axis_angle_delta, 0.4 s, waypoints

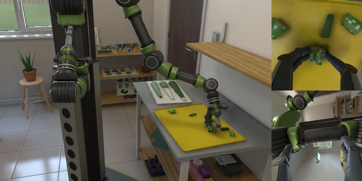R 117 -264 1325, -57 81 14, -12 9 -99, 126, tips 0 -75 146, 12 74 147, -12 74 147. L 600 264 821, 0 0 -100, 70 -71 0, 39, tips 0 29 146, 12 -27 147, -12 -27 147. Base. Camera 784 -940 1530, -45 80 -39, 87 49 0

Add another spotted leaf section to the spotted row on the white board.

right position: 0.1 0.0 0.0
left position: -0.1 0.1 1.8; rotation: -0.47 0.88 0.03 0.1; gripper: 2.1; thumb: 0.0 -0.7 -0.2; index: 0.0 0.5 -0.2; middle: 0.0 0.5 -0.1
base: 0.0 0.0 0.0
